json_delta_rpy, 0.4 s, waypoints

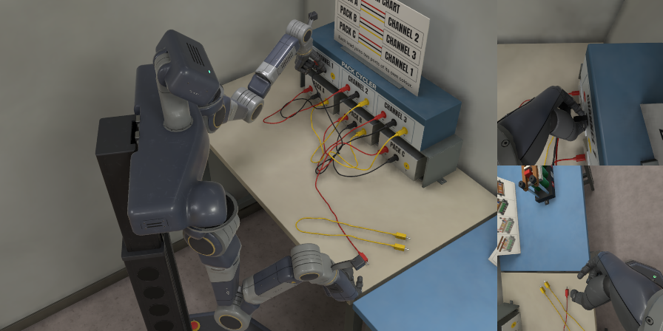R 421 -211 1031, 52 73 -43, 18 -59 -78, 13, tips 15 27 124, 15 67 125, 6 43 74, -10 41 66, -22 39 60. L 500 681 1031, 68 -5 -73, 52 -67 53, 1, tips 13 -36 123, 16 -58 126, 7 -45 62, -10 -43 56, -22 -42 51. Base. Camera 137 -1082 2266, 3 73 -69, 99 -10 -6

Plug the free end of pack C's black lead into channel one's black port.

{"right": {"position": {"x": 1.6, "y": 0.4, "z": -0.5}, "rotation": {"roll": 0.0, "pitch": 0.1, "yaw": 0.0}, "thumb": {"thumb_x": 0.3, "thumb_y": -0.2, "thumb_z": 0.0}, "index": {"index_x": -0.1, "index_y": 0.3, "index_z": 0.1}, "middle": {"middle_x": -0.1, "middle_y": 0.2, "middle_z": 0.3}, "ring": {"ring_x": 0.0, "ring_y": 0.1, "ring_z": 0.0}, "little": {"little_x": 0.2, "little_y": 0.0, "little_z": 0.1}}, "left": {"position": {"x": 1.1, "y": -1.5, "z": -2.1}, "rotation": {"roll": -0.1, "pitch": -0.5, "yaw": -4.5}, "grip": 0.00, "thumb": {"thumb_x": 11.1, "thumb_y": -22.7, "thumb_z": -8.9}, "index": {"index_x": 5.1, "index_y": 24.6, "index_z": -11.1}, "middle": {"middle_x": 0.0, "middle_y": -0.1, "middle_z": 0.0}, "ring": {"ring_x": -0.1, "ring_y": -0.3, "ring_z": -0.2}, "little": {"little_x": 0.4, "little_y": 0.0, "little_z": -0.1}}, "base": {"forward": 0.1, "left": 0.0, "turn_left": 0.0}}
